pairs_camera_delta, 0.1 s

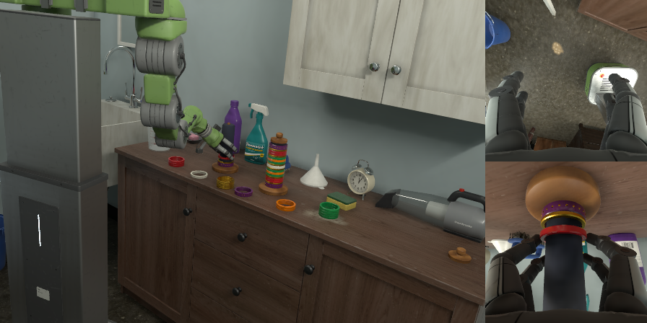R -64 -43 1925, 55 51 66, -60 -30 74, 65, tips 18 -44 147, 18 37 147, -18 33 146, -18 -32 146. L -776 -60 1845, -9 95 31, 92 20 -34, 126, tips 18 74 147, 18 -74 147, -18 -74 147, -18 74 147. Base. Camera 646, 9 -95 -31

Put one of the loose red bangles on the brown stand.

R: position x=-1 y=+10 z=+3 rotation rx=+0.1 ry=-0.1 rz=+0.0 grip=-15 thumb thumb_x=+0 thumb_y=+3 thumb_z=+0 index index_x=+0 index_y=-5 index_z=+0 middle middle_x=+0 middle_y=+0 middle_z=+0 ring ring_x=+0 ring_y=-1 ring_z=+0 | L: position x=+0 y=+0 z=+0 rotation rx=+0.1 ry=+0.0 rz=+0.0 | base forward=+0 left=+0 turn_left=+0.0
